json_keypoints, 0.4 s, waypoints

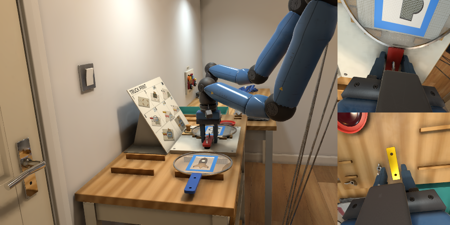R 503 -511 54, -1 15 -99, 100 8 1, 36. L 447 -30 33, -1 0 -100, -100 1 1, 41. Base. Camera 257 1170 443, 28 -93 -23, -96 -27 -6
{"right": {"points": [503.4, -528.4, 172.4, 474.7, -512.8, 53.5, 530.8, -508.5, 53.9]}, "left": {"points": [448.0, -29.6, 152.6, 416.6, -29.9, 32.8, 477.8, -30.3, 32.4]}, "base": [0.0, 0.0, 0.000]}

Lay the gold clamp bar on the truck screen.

{"right": {"points": [503.4, -528.2, 169.6, 474.6, -512.7, 50.8, 530.8, -508.4, 51.1]}, "left": {"points": [448.6, -27.4, 154.2, 410.8, -28.3, 34.5, 484.4, -28.8, 33.9]}, "base": [0.0, 0.1, 0.000]}
